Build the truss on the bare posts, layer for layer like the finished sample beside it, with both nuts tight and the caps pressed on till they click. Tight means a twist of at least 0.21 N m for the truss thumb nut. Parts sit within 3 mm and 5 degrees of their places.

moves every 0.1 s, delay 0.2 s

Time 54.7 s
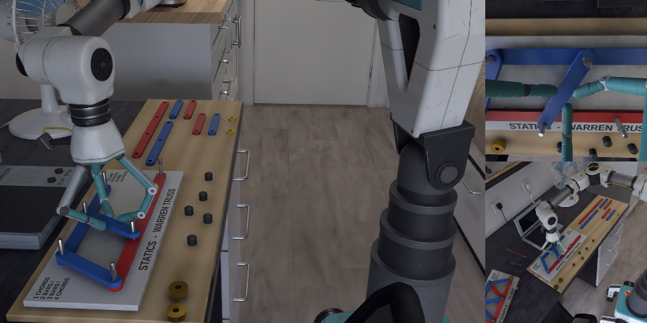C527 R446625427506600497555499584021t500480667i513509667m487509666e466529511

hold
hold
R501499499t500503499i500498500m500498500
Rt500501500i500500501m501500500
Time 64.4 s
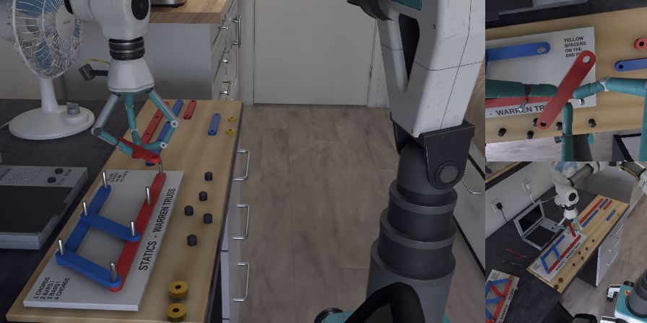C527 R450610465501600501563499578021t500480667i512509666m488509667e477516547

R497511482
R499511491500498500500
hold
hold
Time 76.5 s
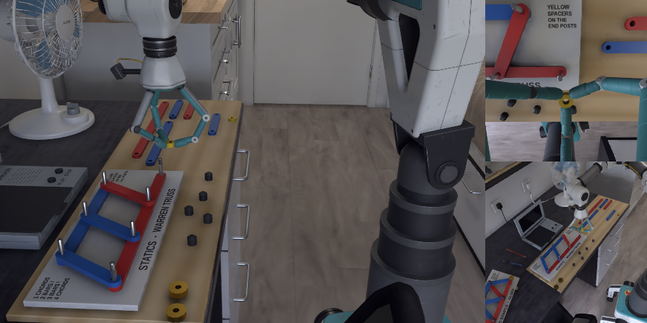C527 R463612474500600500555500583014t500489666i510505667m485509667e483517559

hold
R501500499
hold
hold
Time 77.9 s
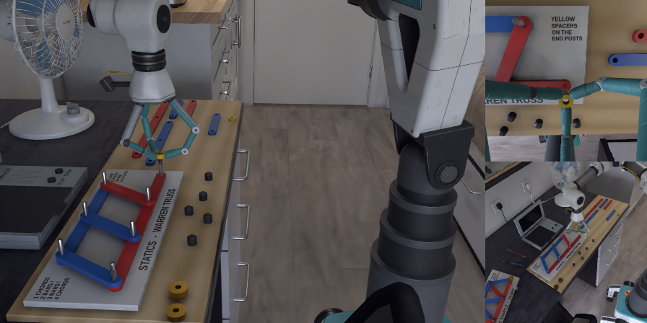C527 R459617474500600502555498583014t500489666i509506667m485509667e480519554

R501502499
hold
hold
hold
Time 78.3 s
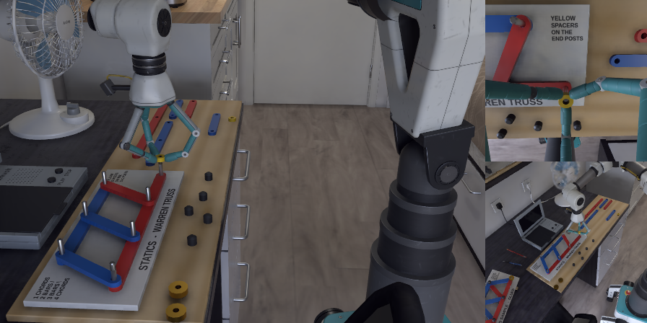C527 R459619473500600503555498583014t500489666i509506667m485509667e480520554

R501504500
R501508500501500500500
R501512500
R501512499
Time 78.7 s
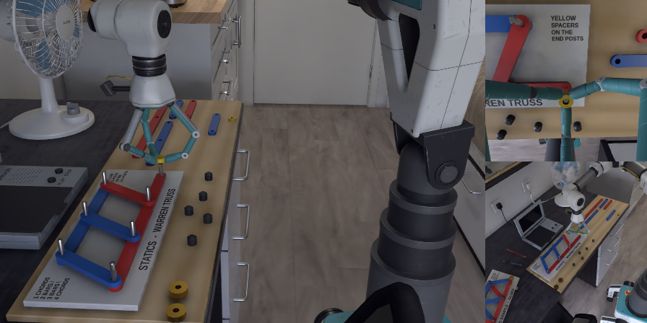C527 R459619473500600503555498583014t500489666i509506667m485509667e480520554

R501513499
R501512499
R501510499
R501506499e499501498
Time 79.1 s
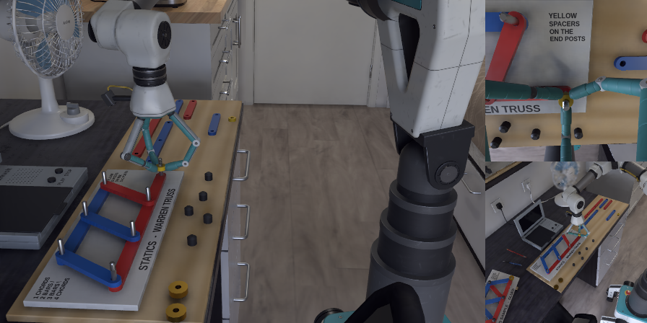C527 R459624474500600503555497583014t500489666i509506667m485509667e479522553

hold
hold
hold
hold
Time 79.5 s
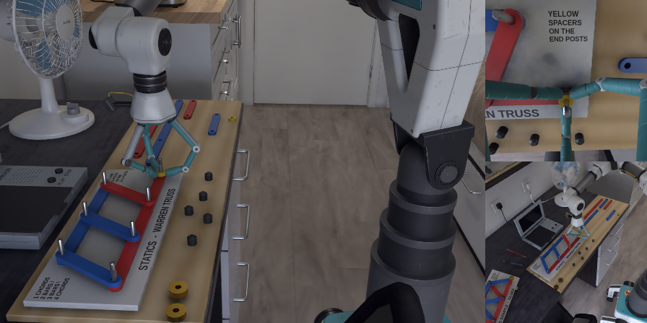C527 R459626473500600503555497583014t500489666i509506667m485509667e478523552

Rt500501500i497500499m503499499
Rt500500501i499500500m501500500
Rt500499500i501500500m499500500
Rt500498500i502501500m499500500
Rt500497500i502501500m498501500
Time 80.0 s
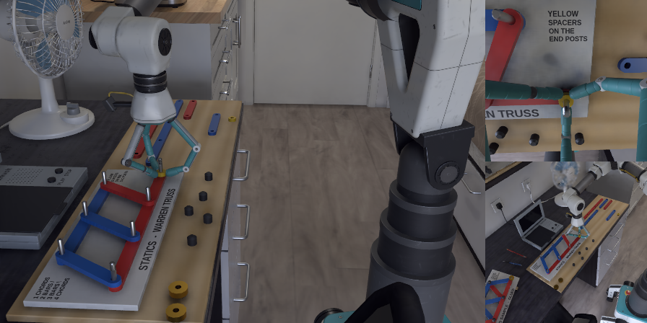C527 R459626473500600503555497583015t500489666i510506667m484510668e478522552

Rt500497500i502502500
Rt500491501i507504500m495503500
Rt500490501i507504500m497502499
Rt500490501m499500499
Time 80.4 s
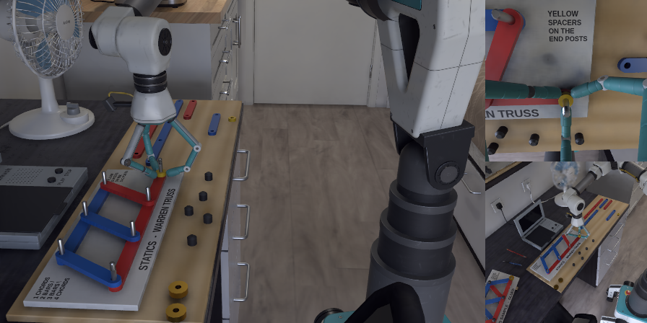C527 R459626474500600503555497583021t500485666i512508667m482511668e478522552

Rt500495501m502499500
R501495499t500501501
R501487499
R501477500t500503500
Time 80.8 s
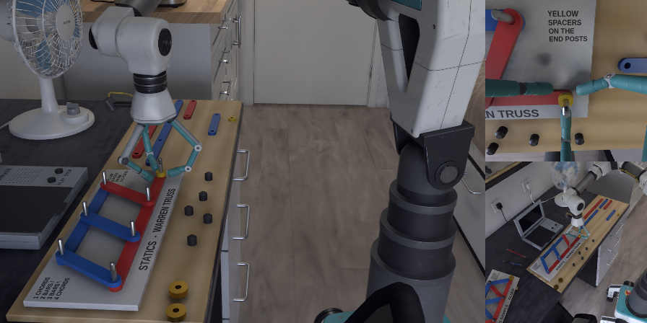C527 R459626474500600503555497583034t500475667i519511667m480511667e478522552

R501467500
R502464510500502500500
R503469527500507500500
R505479546500513500500
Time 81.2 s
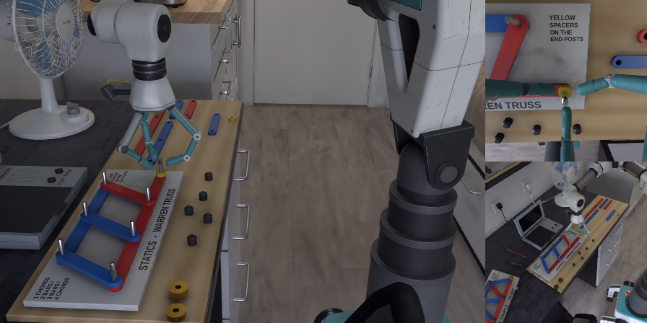C527 R459619474500600503555497583031t500478667i519511667m481511668e479520553

R506489560500517500500e541501553
R506495566500519500500e547506555
R507498569500520500500e552509554
R507499569500520500500e553513548
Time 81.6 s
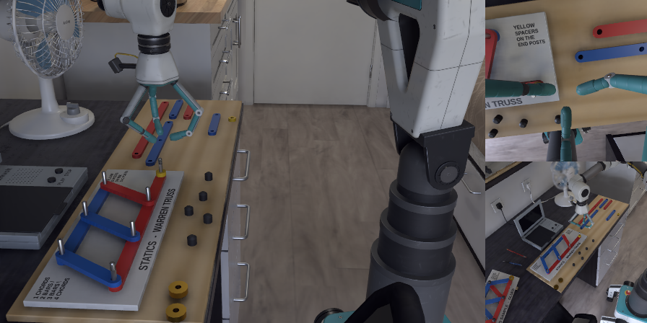C527 R460612489500600503567498574031t500478667i519511667m481511668e488518565

R507500569500520500500e556515545
R506499568500520500500e557517540
R507499568500520500500e558519536
R507499569500520500500e558519531
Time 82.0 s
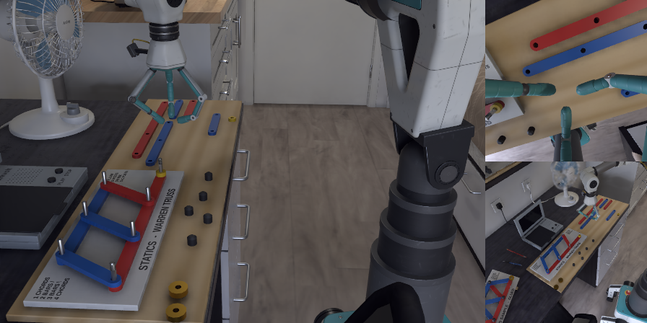C527 R461612513501600502582499557031t500478667i519511667m481511668e506521583

R507499569500520500500
R506498569500520501500
R506498569501520501500
R506500568501520501500
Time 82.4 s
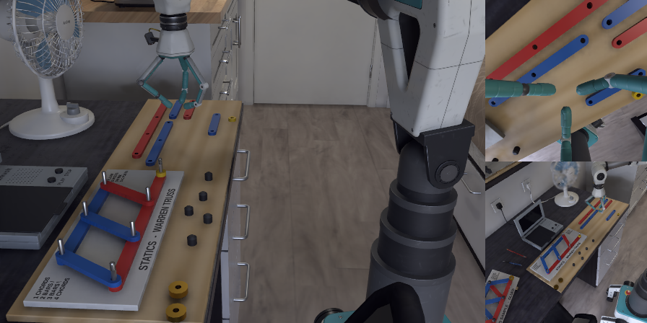C527 R463612536501600500593499536031t500478667i519511667m481511668e526528594

R507503565501519500500
R506506559500518500500e534515505
R506511552500516500500e527514504
R504516542500514501500
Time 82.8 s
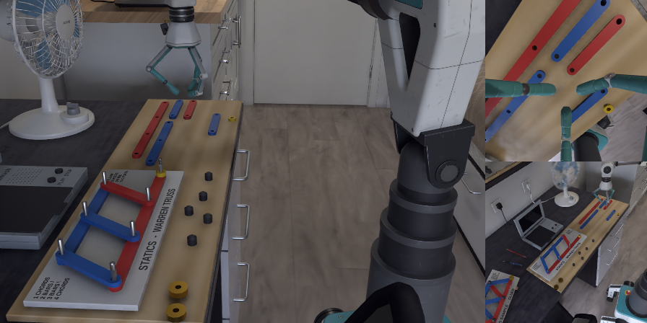C527 R464613559500600500599500513031t500478667i519511667m481511668e542533600

R504521531501511501500
R503522520501508500500
R502521510501505500500
R501515504
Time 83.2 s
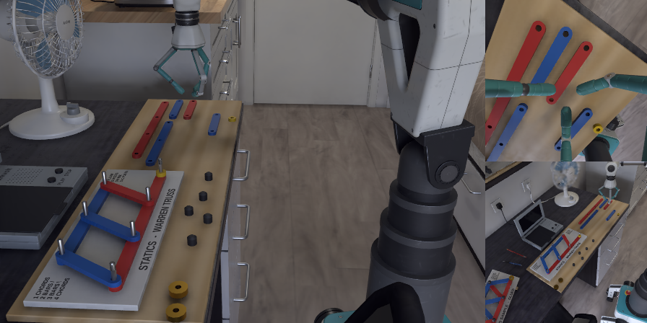C527 R466619573500600499600500498031t500478667i519511667m481511668e550537601

hold
R501502499
hold
hold
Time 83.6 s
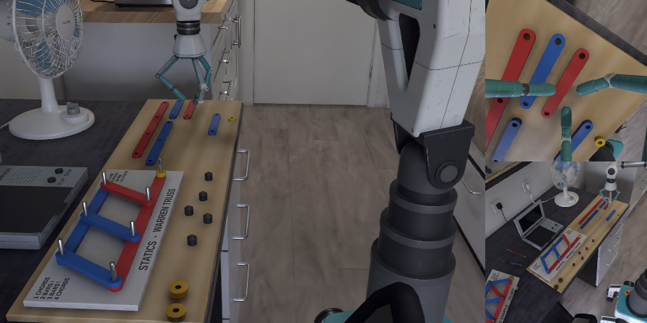C527 R466624576500600500600500494031t500478667i519511667m481511668e550537601

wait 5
R500503499
R500508499
R501512499
R501512500
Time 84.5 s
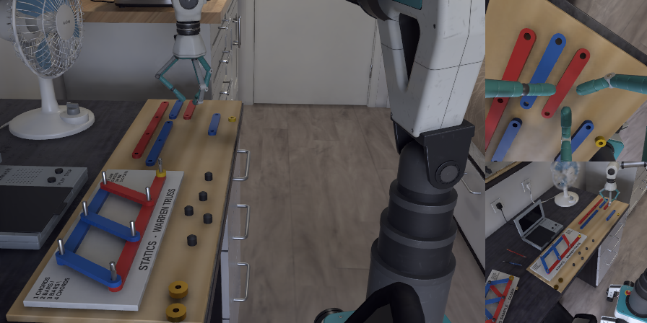C527 R466625575500600500600500494031t500478667i519511667m481511668e550537601

R502510500
R501508499
R501506499
R501505499
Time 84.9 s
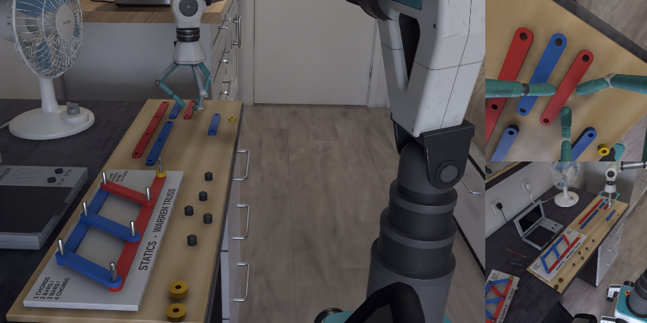C527 R465629575500600500600500494031t500478667i519511667m481511668e549537601

hold
hold
hold
Rt500504500i496497500m504497500
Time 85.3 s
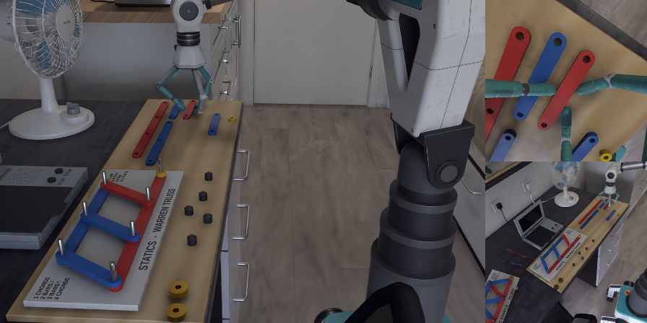C527 R465631575500600500600500494031t500478667i519511667m481511668e549536601

hold
Rt500501500i496497500m504497500
Rt500499500i496497500m499500500
Ri495497499
hold
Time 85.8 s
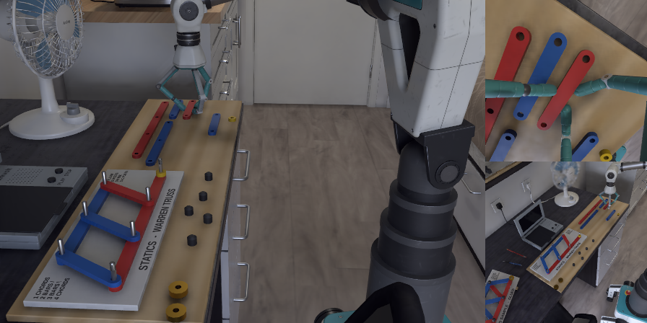C527 R465631575500600500600500494026t500479667i516509668m484509668e549536601

Rt500502499i499498498m504498498
Rt500505498i497497497m507496496
R501495499i496496497m507496497
R501487499t500505498m503497499
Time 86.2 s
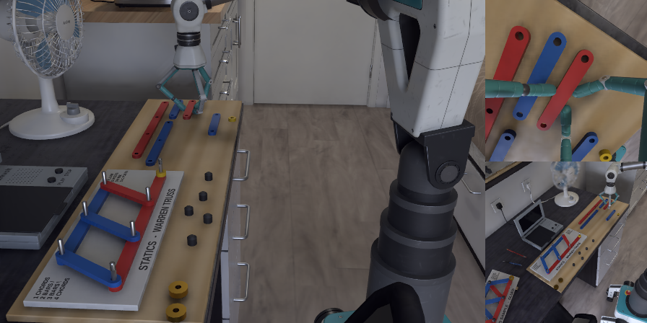C527 R465631575500600500600500494024t500479667i513509667m485509667e549537601

R501477497500501500500
R500467493500503500500m500497500
R499461484500505500500i499496499
R497458470500508500500
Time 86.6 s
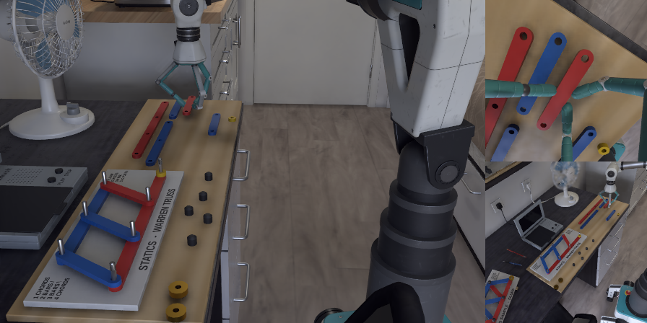C527 R465627575500600500600500494021t500479667i511508666m488509666e549537601

R495462456500510500500i497497498m503497498
R493469443500511500500
R492479435500512500500
R493487431500512500500
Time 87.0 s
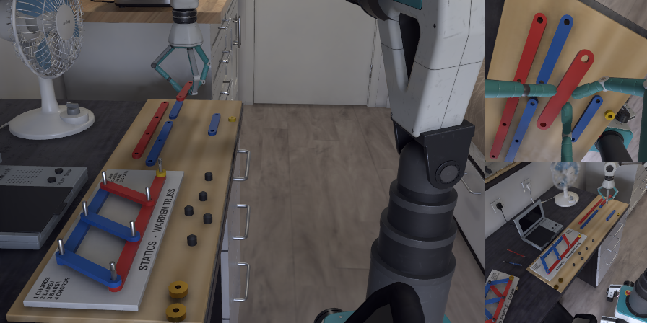C527 R464614565500600500599500484020t500479667i511508667m488508667e547535601

R492493430500512500500e453484488
R493497430499512500500e449482483
R492498430499513500500e448479479
R492498430499513500500
